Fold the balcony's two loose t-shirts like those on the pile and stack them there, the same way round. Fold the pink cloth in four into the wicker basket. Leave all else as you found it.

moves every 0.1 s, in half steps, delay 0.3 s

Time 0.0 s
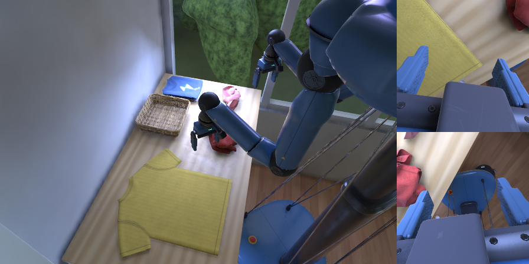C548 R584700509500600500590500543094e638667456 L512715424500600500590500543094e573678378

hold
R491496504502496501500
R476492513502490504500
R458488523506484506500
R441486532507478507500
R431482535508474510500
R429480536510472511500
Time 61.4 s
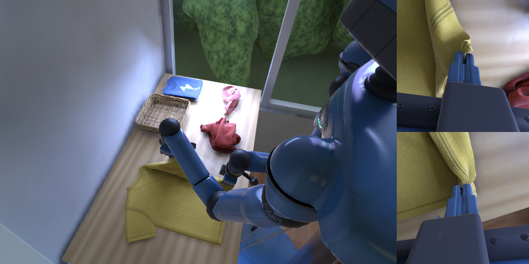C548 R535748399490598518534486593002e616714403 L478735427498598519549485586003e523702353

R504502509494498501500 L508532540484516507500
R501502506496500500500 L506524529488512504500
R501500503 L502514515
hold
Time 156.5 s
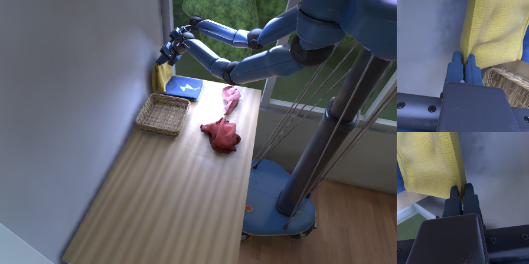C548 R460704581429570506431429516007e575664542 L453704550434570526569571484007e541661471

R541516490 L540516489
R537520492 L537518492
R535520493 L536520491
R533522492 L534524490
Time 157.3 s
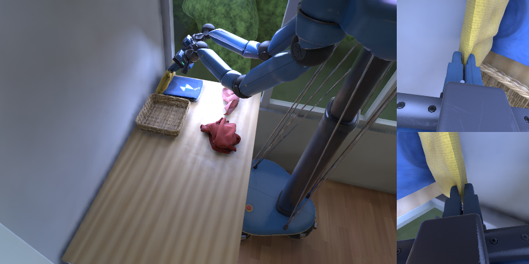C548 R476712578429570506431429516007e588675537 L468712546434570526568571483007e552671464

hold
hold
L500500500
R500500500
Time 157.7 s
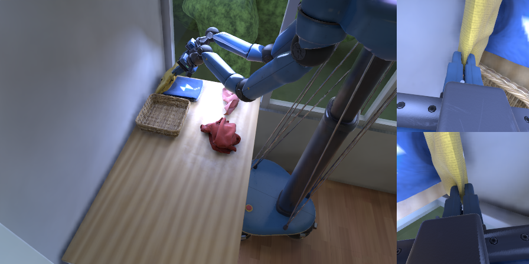C548 R480715577429570506431429516007e593677535 L473715545434570526568571483007e554673462

hold
hold
hold
hold
hold
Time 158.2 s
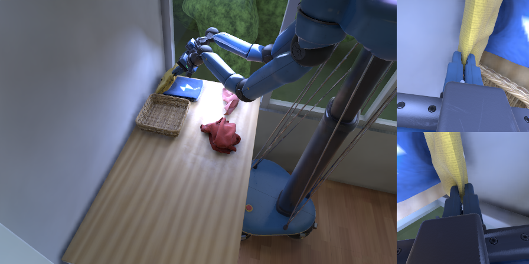C548 R480716577429570506431429516007e592677535 L473715545434570526568571483007e554673462

hold
R508504498 L508504498
R517512496 L517512496
R528520493 L528520493
R533526492 L533526492
R536528491 L536528491
R536530491 L537530492501500498500
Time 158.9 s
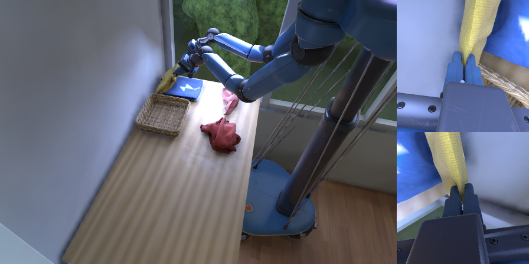C548 R482717576429570506431429516007e594678535 L474717545434570526569571483007e555674461

R535530493500498500500 L535530493
R532532494 L533532492
R533534492 L533532492
R533532492 L533534492
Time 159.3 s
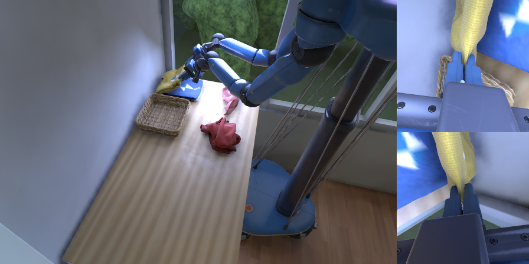C548 R489723574429570506431429516007e601682532 L482723543434570526569571484007e560677458

R532532494 L533532492
R533534492 L533534492
R530534493 L530534493
R530534493 L530534493
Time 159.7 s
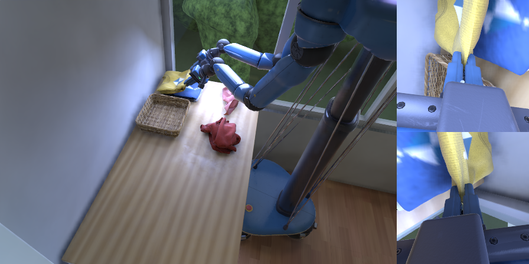C548 R497730573429570506431429516007e607684529 L489730542434571526569570484007e563679455

R530536493 L530536493
R528534493 L528534493
R522528495 L522528495
R515522498 L515522495
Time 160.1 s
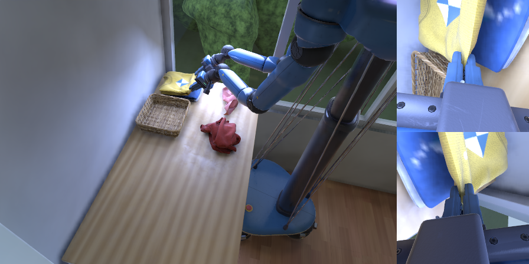C548 R504739571429570506431429516007e614686526 L497739540434571526569570484007e567681452

R507512500
L503504499
R501500498
hold
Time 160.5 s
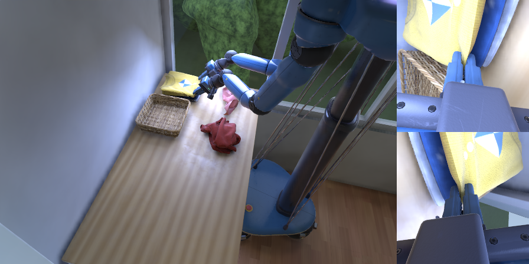C548 R508745570429570506431429516007e616687525 L501744539434570526569571484007e568681452

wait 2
R503498499 L503500499
R506498501500502500500 L506500499
R508498502 L507500500
R506498501 L507498500
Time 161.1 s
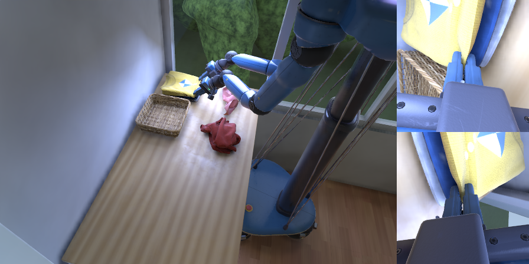C548 R509745570429570506431429516007e616687525 L501745539434570526569571484007e568681452

hold
hold
hold
R500500500500500500517 L500500500500500500517
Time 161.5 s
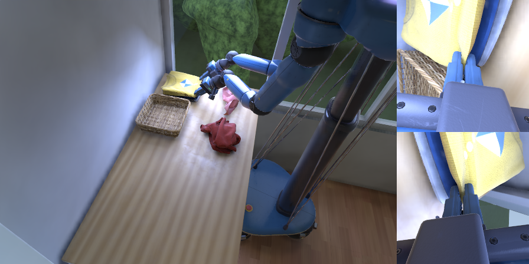C548 R510745570429570506431429516007e617687524 L502745539434570526569571484007e569682451

hold
hold
hold
hold
hold
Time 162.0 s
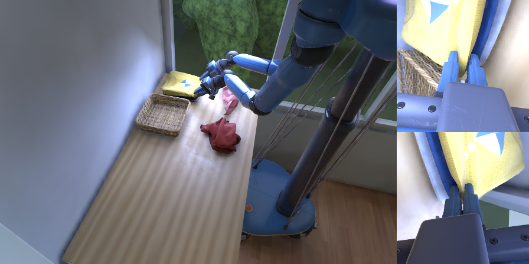C548 R510745570429570506431429516007e617687524 L503745539434570526569571484024e569682451

hold
hold
hold
hold
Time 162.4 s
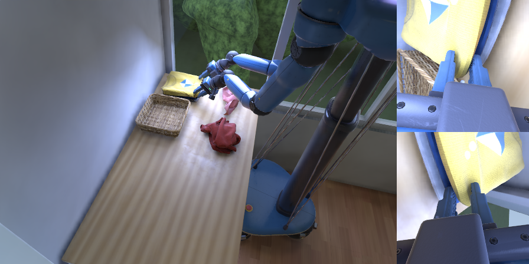C548 R510745570429570506431429516024e617687524 L503745539434570526569571484024e569682451

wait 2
R515498495 L514498497
R529494492500500500503 L529496492500500500504
R542488488499500497500 L541490487
R548480487499500494513 L548482487499500497513
R545466488498500492500 L544466482498500492500
R537454490497500489508 L535454477497500486520
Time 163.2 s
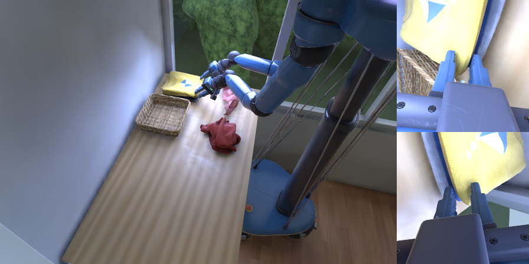C548 R514744569429571506431430517024e622688521 L507744538434571526569571484024e571683448

R528452493497500486500 L523452474496500483500
R520454494495500485507 L516452474495500485508
R516454493496500483500 L511454471495500485500
R514452492496500483508 L508454467496500483507
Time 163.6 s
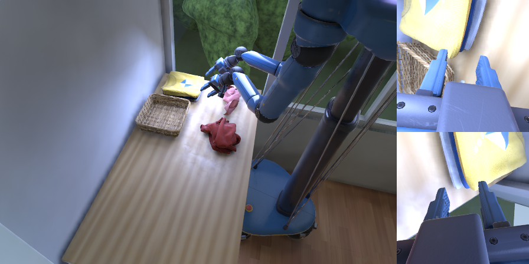C548 R524736567435576505426435518045e627688518 L516736533440575525574565482045e574685442

R511452493496500483500 L506454464496500483500
R511454493496500483507 L503454460495500485507
R508454491496500483500 L501454456495500485500
R506456490497500486503 L498458454498498485503
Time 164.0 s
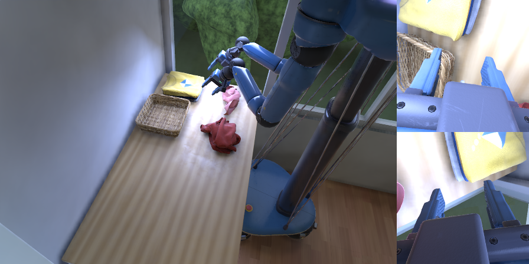C548 R527727565443582503420443520060e626688518 L518727528448582523580556481060e574686439

R504466490497500489500 L495466462498498487500
R501474494496498491500 L494474471496500491500
R501486498 L497486486
R500496500499500497500 L499496497
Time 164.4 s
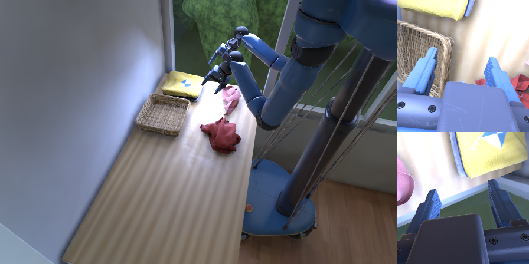C548 R529717564453588501414454521070e621688521 L519717518458588521586546479070e574687435

hold
hold
R499498497498506499500 L505498489502492497500
R499494494496514500504 L511496478505486491504
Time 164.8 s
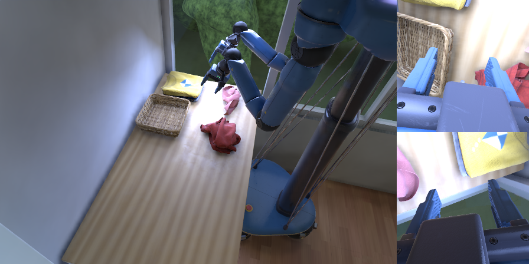C548 R529713563457590500412458521070e619687523 L518714514462590520588542479070e574687435

R497490489494524499500 L520494468506478487500
R497488486492530498506 L527492460508472484506
R497486486490532496500 L529494457508470484500
R497486486489532498509 L528496458508470484503
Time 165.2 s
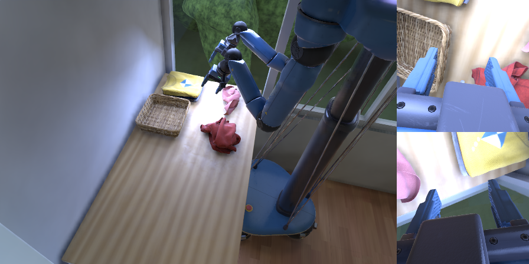C548 R529713562457590500413459527070e618687523 L519713512463591520590540484070e574687433

R498488487491532499500 L527494460509470482500
R498490487490530496500 L527496460509470482500
R497490486490530496500 L529496461509470482500
R495488485490532496504 L527496463507472481504
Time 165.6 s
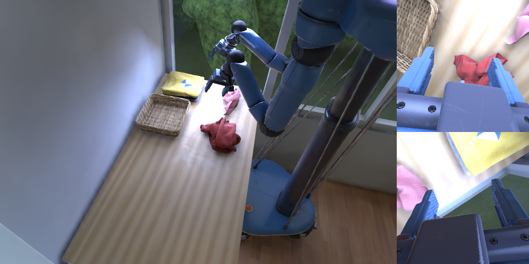C548 R528710559460591504421463549079e617687522 L525712503470594518595529507079e577688427

R497488486490532496500 L526498465506472483500
R497490486490532496503 L528498466508470484503
R498490485489532498500 L530500467508470484500
R498490485491532499500 L527500467507470485500
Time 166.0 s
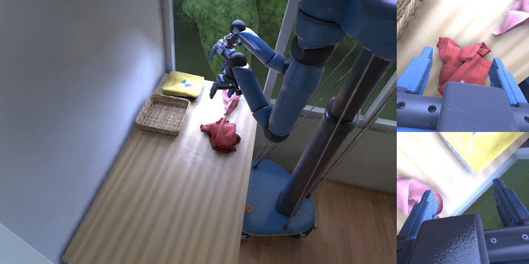C548 R528708556463593507435469570083e616687522 L531711494480596519594514530083e580688421

R497490486491532499500 L526500469502472492500
R495490485488532500503 L526500469498472496503
R495490485487532502500 L526502469498472496500
R494492487489534503500 L523502470499474497500
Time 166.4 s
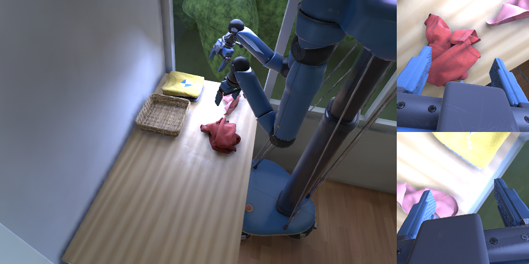C548 R527706553467594509457476587086e613686522 L538711486487597520584500554086e585688413

R492492486487534502500 L525502471497474498500
R493492484487532502503 L526504469497472498503
R492492486488532500500 L525504471498472496500
R492492486490534501500 L524504472498472496500
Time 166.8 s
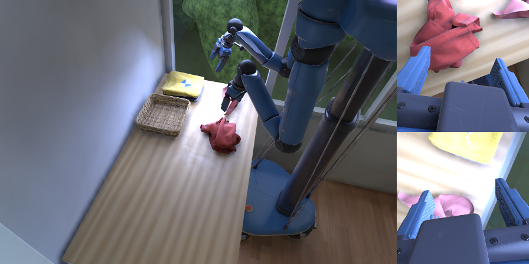C548 R526704550468594509481484597089e611686522 L544711479485598516571499571089e588687406

R492492486489534503500 L526506474497474498500
R492494486487532502500 L526506476498474499500
R493494489490526501500 L520506482499478497500
R495496492494518501500 L515504488499486497500
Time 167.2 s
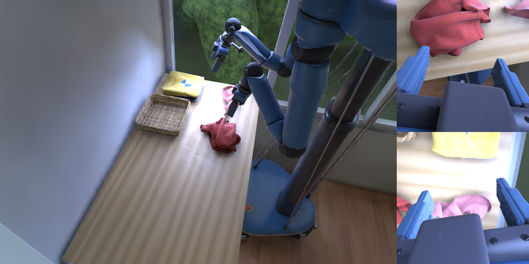C548 R524702546469595509507493599092e609685521 L549712473484598510554500584092e590686400

R498498496497508501500 L507502493498492499500
hold
L500500500
R500500500500500500500
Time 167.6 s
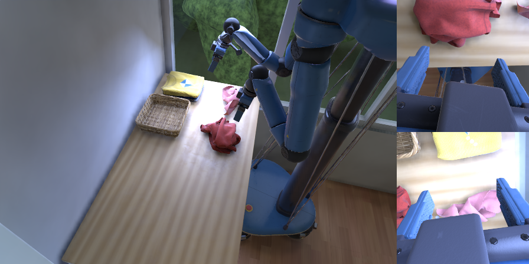C548 R523701544470595508524499597092e607685521 L553713470484598508542500591092e590685396

hold
R504502498501492498500 L494500494500502500500
R509504494504484498496 L487500487
R512508488505476496500 L478500479500504500500
R515512483507468493491 L472498473
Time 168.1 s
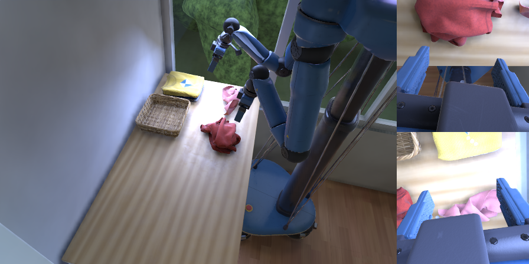C548 R523701544470595508524499597092e607685521 L553714469484599507541500591092e591685396

R519514481507464493500 L468498471500504500500
R519514481509464494491 L468500471500506500500
R517516480509466494500 L468500471
R516516477507466493496 L468500471499504502500
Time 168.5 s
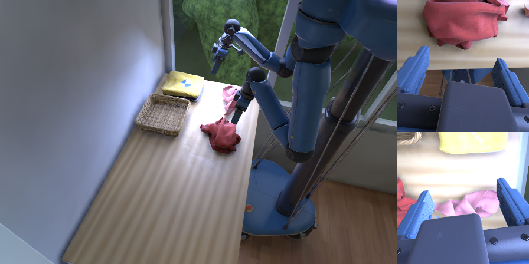C548 R525703542472596506507495600088e609685521 L549713465485599507543500590092e594684396

R516518477507464493500 L467500470499504502500
R516518477509464494495 L467500470500504500500
R516518474509466494500 L468500471500504500500
R517518473507466493497 L468500471499506502500
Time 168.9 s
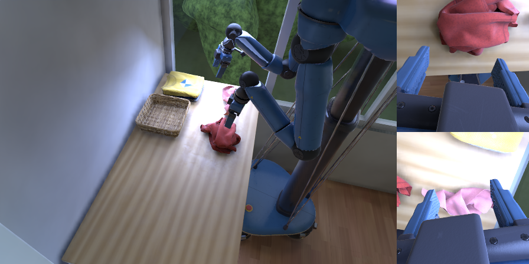C548 R529707536476597505476489596075e613687519 L541714458485599508547500588092e601684399

R517520473505464491500 L468500471499514502500
R518522471502464489496 L468500471498524499500
R517524468502466489500 L468500471498528499500
R515524467501466491496 L467502470498528499500
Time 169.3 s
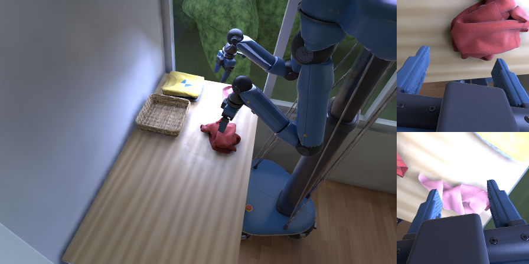C548 R533711531480598505450486585067e617687517 L533714451485599509551500586092e604684405

R516524466499464490500 L468502471498528499500
R519526462500464488497 L468500471497528501500
R518526459502466489500 L468502471497528501500
R516528458501466491496 L469502470498530499500
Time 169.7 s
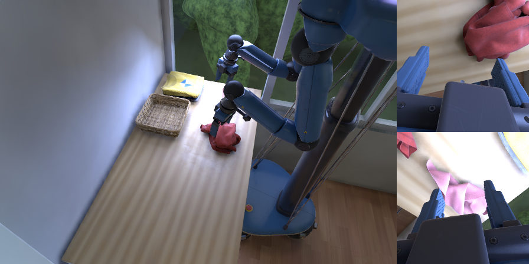C548 R537716524487599502428489569059e619688516 L526714445489599511568499573092e602686412

R516530458501464491500 L469502470498530499500
R515528460501466491500 L468502471498528499500
R512522465501472491500 L474502477498522499500
R508516475500480493500 L482502484500516500500
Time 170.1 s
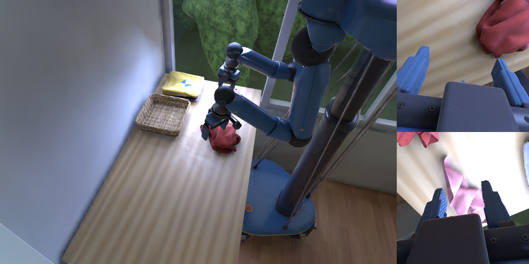C548 R540723515494600500412495546052e620688515 L519714438492599512583500556092e596687417

R503508488499490497500 L491500492499508502500
R502502497500498500497
R503500499500500500497
R500498500500500500497
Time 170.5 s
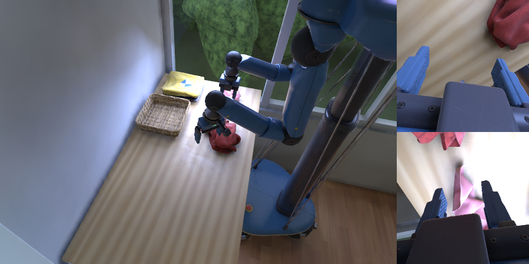C548 R543727508500600500404500530052e620688514 L514715434494599513590499543092e591688419

hold
R500500500
hold
hold
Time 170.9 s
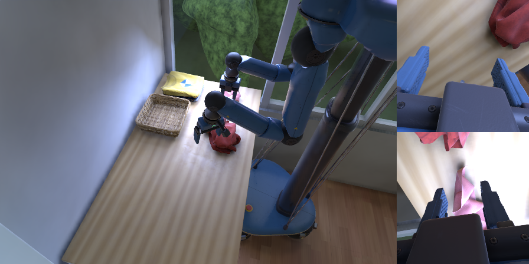C548 R543727508500600500404500528049e620688514 L514715434494599513590500543092e591688418

hold
L498504508500506500500
L494510517500514500495
L489514529500520500500
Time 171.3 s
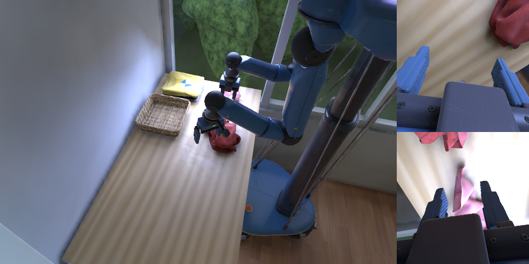C548 R543727508500600500404500528049e620688514 L514715434494599513590500543092e591688418

L487518537500526500490
L486520538500528500500
L486520538500530500485
L486520538500530500500
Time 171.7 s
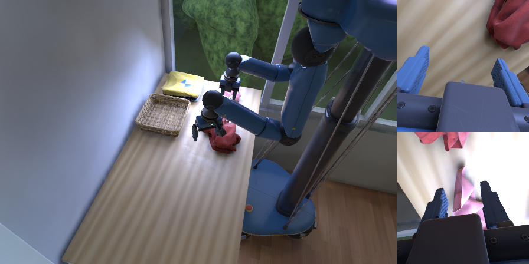C548 R543727508500600500404500528049e620688514 L512717438495599513595500532092e589688418

L486520538501528498495
L486518538500528500500
L486518538502528501496
L486520538502528501500
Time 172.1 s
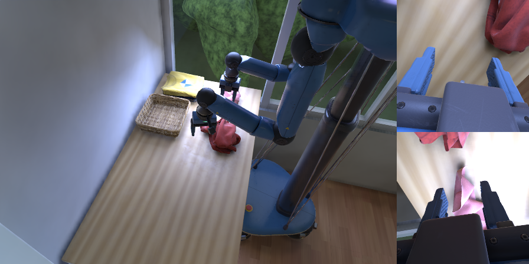C548 R543727508500600500404500528049e620688514 L509722447499599513600500510072e584688419

L486520538500528500495
L486520538500528500500
L487518537500528500497
L489514529500524500500
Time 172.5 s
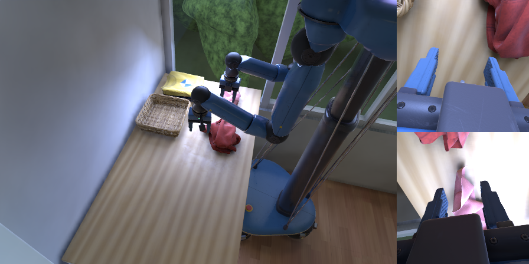C548 R543727508500600500404500528049e620688514 L506727457502599513599500485063e577688421

L492510521502516501500
L497504512502508501500
L501502503
hold
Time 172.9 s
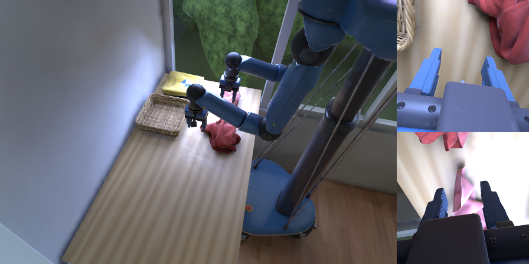C548 R543727508500600500404500528049e620688514 L503731463505599512595499469060e573688423

hold
L509498485500496500500
L521500466497492501496
L534502448496486500500
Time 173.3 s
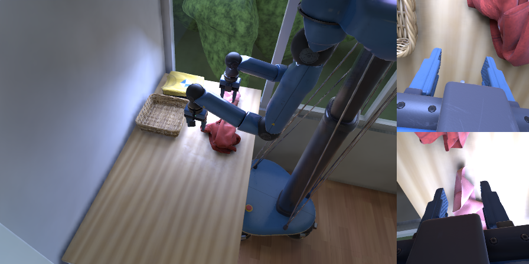C548 R543727508500600500404500528049e620688514 L503731464505599513594500467060e572688424

L545502438496482500494
L549504439496482502500
L552506443494482501500
L554508451494482501497
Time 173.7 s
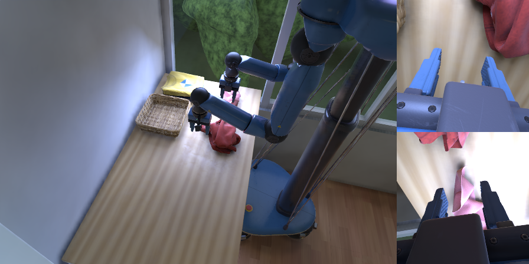C548 R543728508500600500404500528049e620688514 L509731455504599511597499474060e578688421

L555510461494482501493
L557512469496478500500
L559516473496474500496
L560520476497472501500
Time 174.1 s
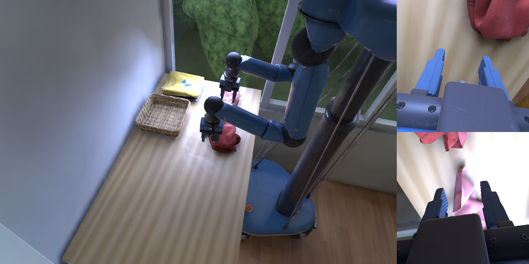C548 R543727508500600500404500528049e620688514 L520733443501600508599500488047e593687416

L559524480498472499497
L550522484498476499500
L535516489498484499500
L518508494500492500500
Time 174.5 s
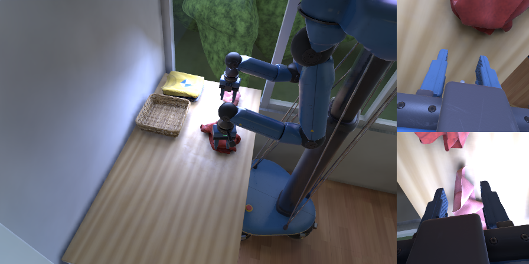C548 R543727508500600500404500528049e620688514 L533737437499600506600500508040e608684411

hold
hold
hold
R500506493497500501500 L501504506500506500500
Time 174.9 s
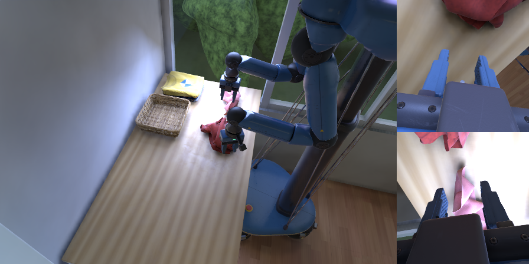C548 R543727508500600500404500528049e620688514 L540740435499600506598500519040e617680408

R501512487 L502508513500514500500
R502522482497500501500 L503512518503522499500
R500530477496500502500 L504516524504528500497
R500534477496500502500 L504518524504532500500
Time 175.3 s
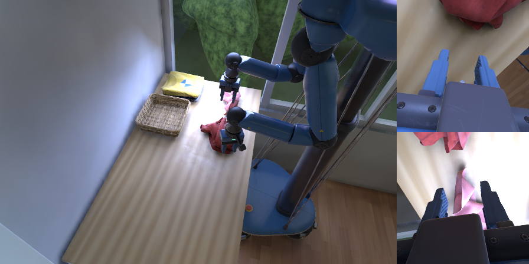C548 R543728507500600499404500528049e620688514 L540740436499600506599500516040e616680408

R501536479496500502500 L504520521504532500500
R500538481494500501500 L502522520504530500500
R499542486 L503524518503526499500
R497546489 L502526515500516500500
